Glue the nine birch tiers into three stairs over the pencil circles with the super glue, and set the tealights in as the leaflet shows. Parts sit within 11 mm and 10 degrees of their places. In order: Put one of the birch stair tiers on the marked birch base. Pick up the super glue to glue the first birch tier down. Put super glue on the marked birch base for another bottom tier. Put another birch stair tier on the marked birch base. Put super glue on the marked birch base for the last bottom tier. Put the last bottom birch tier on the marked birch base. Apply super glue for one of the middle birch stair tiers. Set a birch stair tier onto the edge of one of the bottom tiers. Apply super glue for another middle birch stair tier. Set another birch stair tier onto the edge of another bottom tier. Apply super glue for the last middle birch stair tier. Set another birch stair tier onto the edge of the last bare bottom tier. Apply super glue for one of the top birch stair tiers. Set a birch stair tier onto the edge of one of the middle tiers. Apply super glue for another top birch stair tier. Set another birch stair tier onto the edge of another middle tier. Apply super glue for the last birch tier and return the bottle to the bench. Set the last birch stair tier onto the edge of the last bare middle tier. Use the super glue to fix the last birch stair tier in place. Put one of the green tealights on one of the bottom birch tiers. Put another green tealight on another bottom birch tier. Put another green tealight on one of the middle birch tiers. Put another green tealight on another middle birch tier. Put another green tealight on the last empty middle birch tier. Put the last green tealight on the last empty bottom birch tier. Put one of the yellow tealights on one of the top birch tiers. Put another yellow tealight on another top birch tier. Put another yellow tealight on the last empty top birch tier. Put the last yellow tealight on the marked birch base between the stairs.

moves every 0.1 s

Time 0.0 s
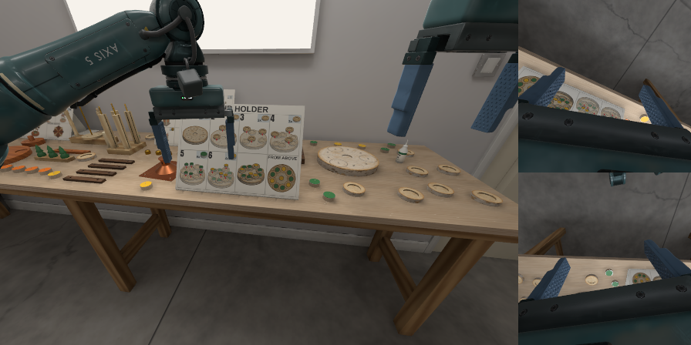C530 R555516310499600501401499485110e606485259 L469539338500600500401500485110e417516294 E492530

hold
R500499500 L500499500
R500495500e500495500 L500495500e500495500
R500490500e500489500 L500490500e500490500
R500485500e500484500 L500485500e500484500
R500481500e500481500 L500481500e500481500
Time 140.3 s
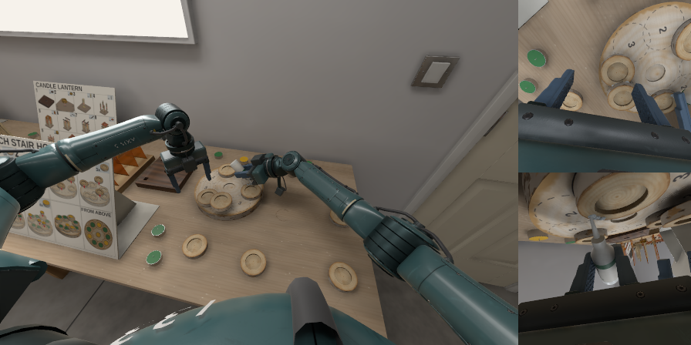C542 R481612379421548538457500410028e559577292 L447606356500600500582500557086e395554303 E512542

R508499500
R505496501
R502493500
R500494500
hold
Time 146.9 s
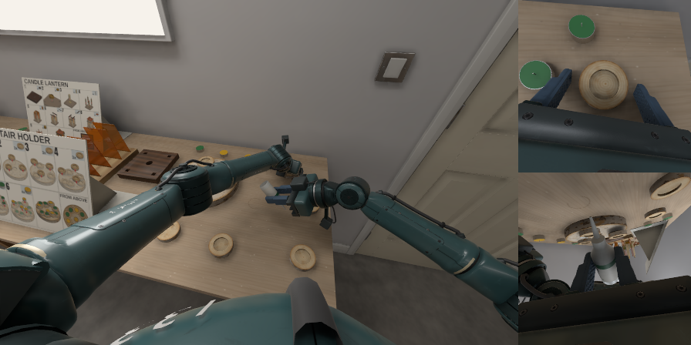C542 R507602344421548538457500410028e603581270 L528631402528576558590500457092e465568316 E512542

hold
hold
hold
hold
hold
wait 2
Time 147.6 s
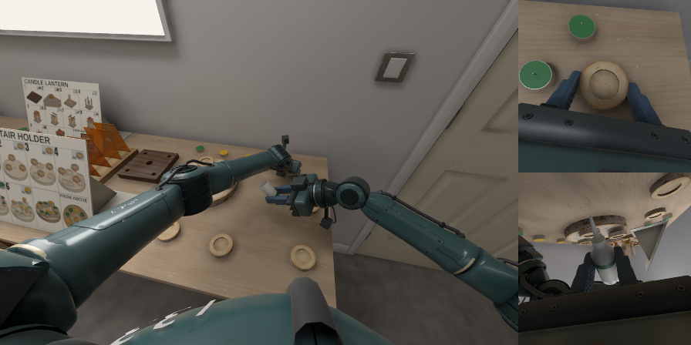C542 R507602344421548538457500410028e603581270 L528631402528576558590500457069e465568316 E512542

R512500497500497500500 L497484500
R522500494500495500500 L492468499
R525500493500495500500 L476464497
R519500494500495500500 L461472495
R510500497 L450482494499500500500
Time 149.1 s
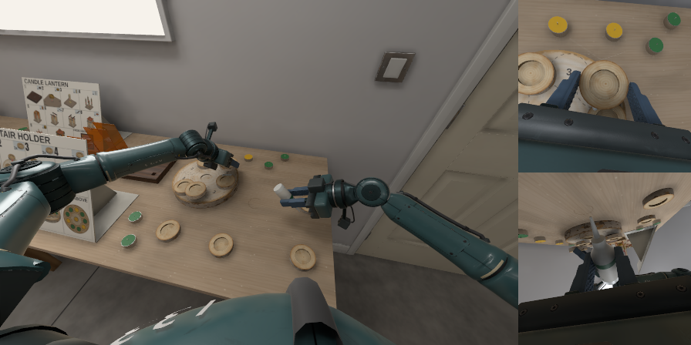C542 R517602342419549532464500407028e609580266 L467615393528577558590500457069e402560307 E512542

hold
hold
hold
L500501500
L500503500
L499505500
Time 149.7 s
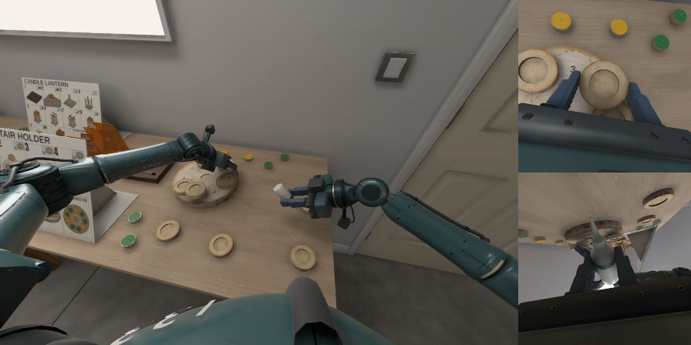C542 R517602342419548532464500407028e609580266 L466617393528577558590500457069e402560307 E512542

L499506500
L500506500
L500504500
L500502500
hold
hold
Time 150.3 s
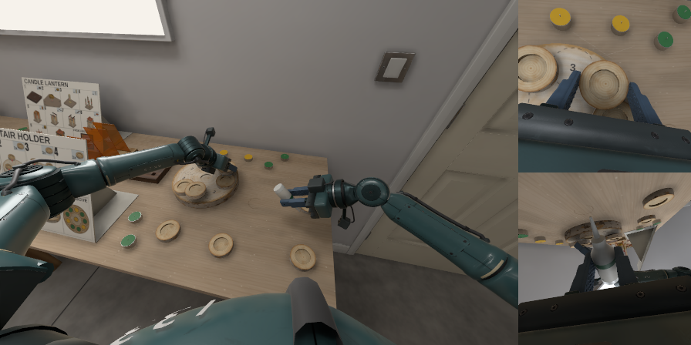C542 R517602342419548532464500407028e609580266 L466619393528577558590500457069e402561307 E512542

L500501500
hold
L500501500
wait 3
L500501500
hold
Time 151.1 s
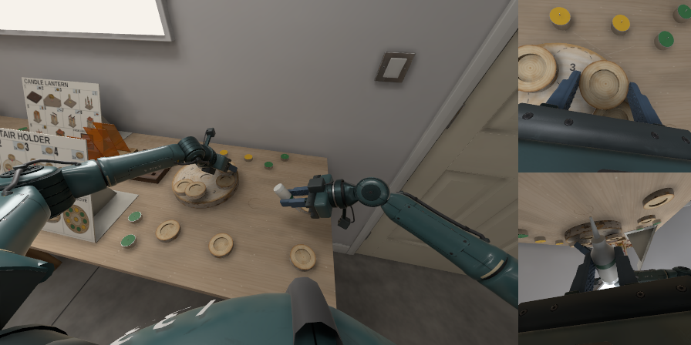C542 R517602342419548532464500407028e609580266 L466619393528577558590500457069e402561307 E512542

hold
hold
hold
hold
L500501500
hold
hold
hold
hold
L500501500
hold
hold
hold
hold
hold
hold
hold
hold
hold
hold
hold
hold
hold
hold
L500500500
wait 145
L500499500
hold
L500498500
hold
hold
hold
hold
hold
hold
hold
hold
hold
hold
hold
L500500500
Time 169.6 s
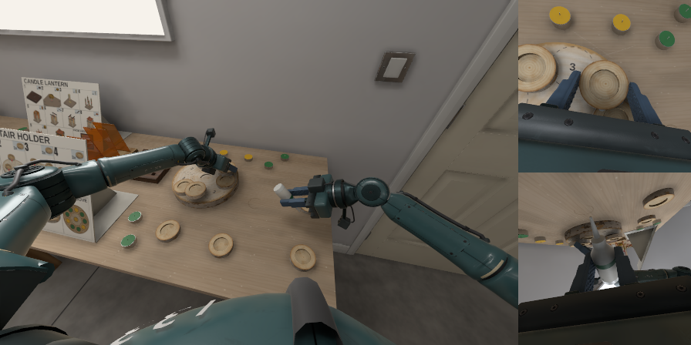C542 R517602342419549532464500407028e609580266 L466620393527577558590500457069e402561307 E512542

hold
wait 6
L500500500500500500517
hold
hold
hold
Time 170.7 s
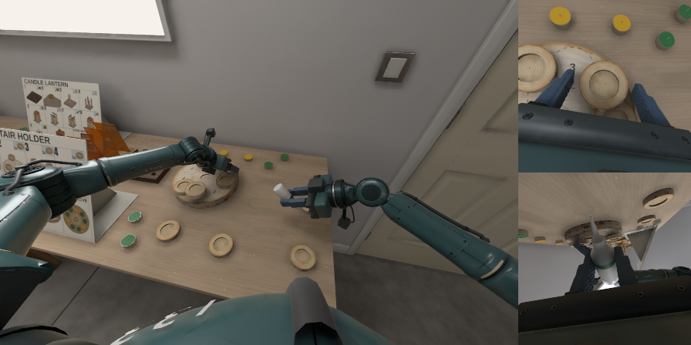C542 R517602342419548532464500407028e609580266 L466620393527577558590500457086e402561307 E512542

R502500503 L501498498
R508500514 L506488491498500501500
R515500526 L513479482496500502500
R520500535 L523483469493501503500
R524500541 L530493459491501504506
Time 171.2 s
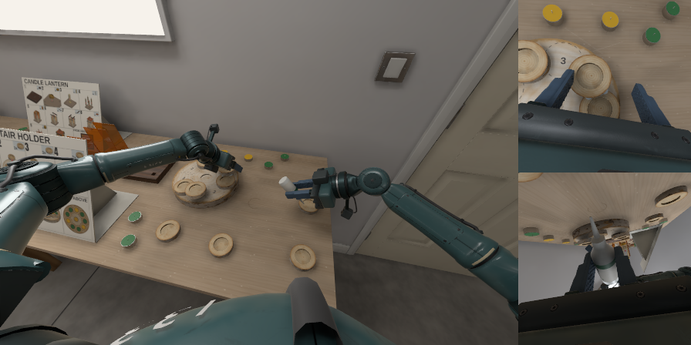C542 R522602351418548532464500407028e606579270 L471614386526580554590500457086e402559307 E512542

R525500542 L534500455490500505500
R523500539 L534502455490500506500
R518500530 L534502454490500506500
R512500520 L534502453489500505500e524500513
R506500509 L534501454489500505500
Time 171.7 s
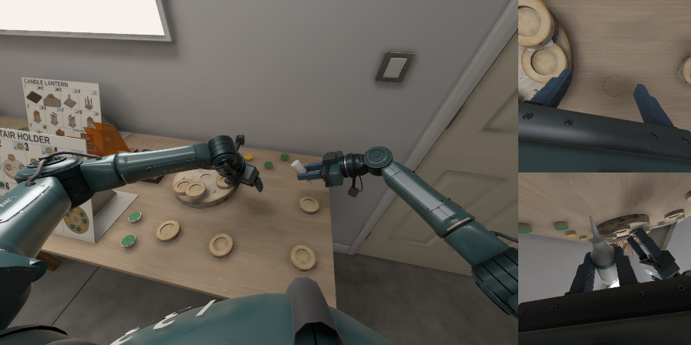C542 R532602369418548532464500407028e598577279 L489614363518591538590500457092e411560312 E512542

L534501454490501505500
R500500500 L533501454490501505500
L533501454489500505500
L534501454489500505500
L534501454490500505500
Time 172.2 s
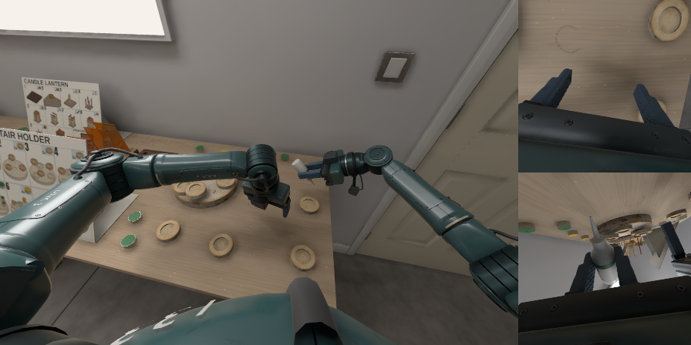C542 R532602369418548532464500407028e598577279 L508614339510597521590500457092e428562318 E512542

L533501455490500505500
L533502455490500505500
L533506455490500505500
L530511459491500505500
L520519472494500503500
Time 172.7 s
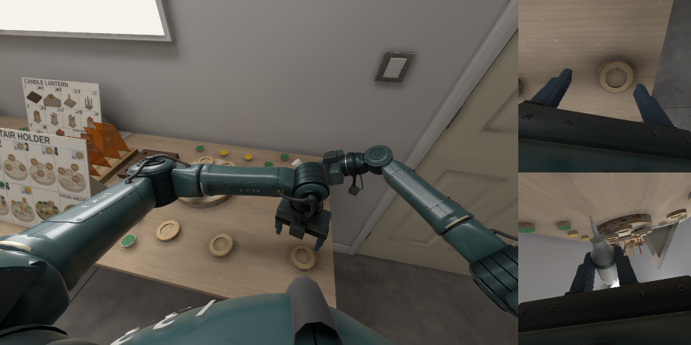C542 R532602369418548532464500407028e598576279 L524616318502600505590500457092e450567319 E512542

L511522486497500501500
L504515495
hold
L500500500
hold
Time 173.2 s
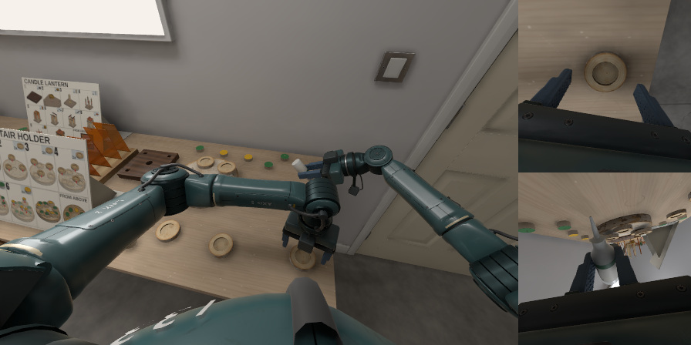C542 R532602369418548532464500407028e598577279 L528623312500600501590500457092e454570317 E512542

L500502501
L501511501
L502519501
L502521501
L501517501
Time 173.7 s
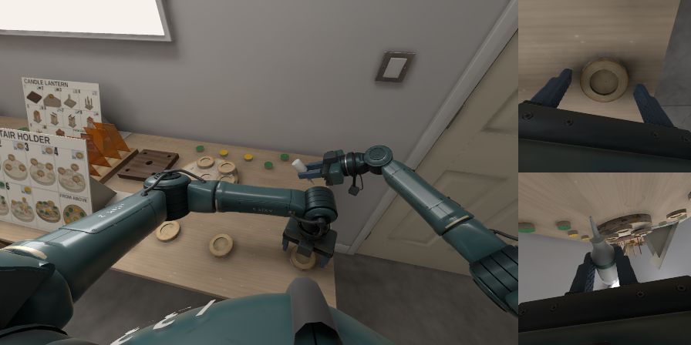C542 R532602369418548532464500407028e598577279 L529629313500600501590500457092e454572316 E512542

L500509500
hold
L500500500
L500500500499500500463
hold
L500500500500500500500
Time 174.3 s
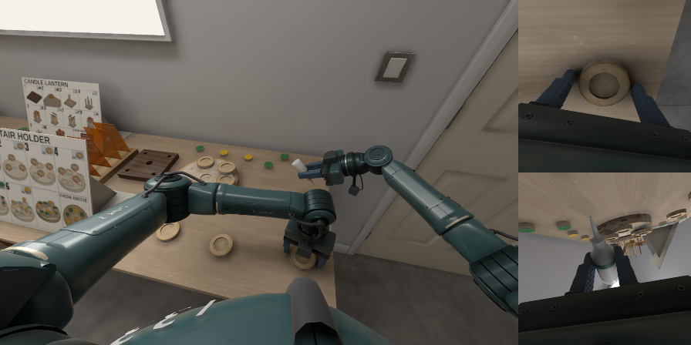C542 R532602369418548532464500407028e598577279 L529632313500600500590500457079e454573315 E512542

hold
hold
hold
hold
hold
R496500511 L500486501
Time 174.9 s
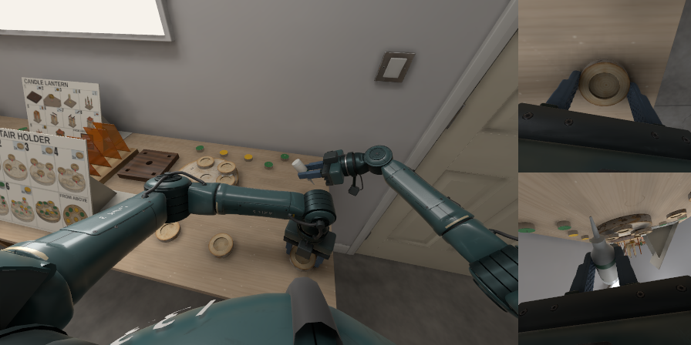C542 R532602369418548532464500407028e598577279 L529632313500600500590500457069e454573315 E512542

R491500523 L500472504
R487500532 L502462511
R487500534 L504460518
R489500528 L506461525
R492500520 L506466528
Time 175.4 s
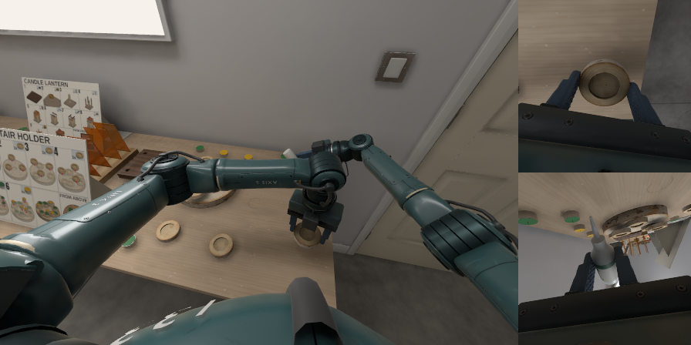C542 R526602384418548531464500407028e581570292 L531612321500600500590500457069e456564319 E512542

R497500511 L505474524
L504483517
L502492509
L501497503
hold
hold
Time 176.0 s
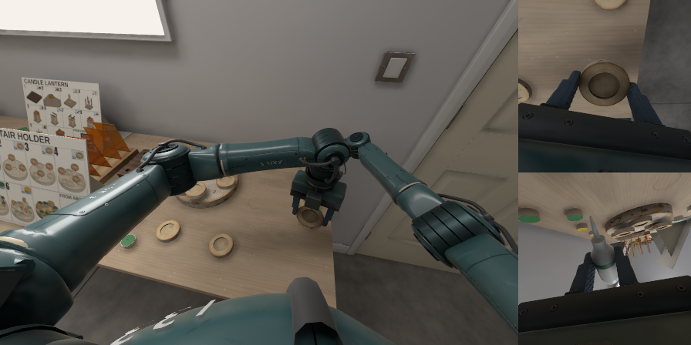C542 R525602386418548532464500407028e577568294 L532606327500600500590500457069e458559320 E512542

hold
B501504500
B503512500
B505521499
B506527499
B507531499
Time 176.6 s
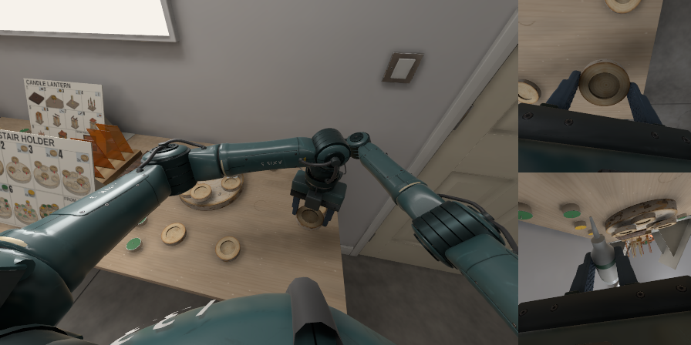C542 R525602386418548532464500407028e577568294 L532606327500600500590500457069e458559320 E512542

R499500500 B507532499
B507531499
B506527499
B505520500
B503512500
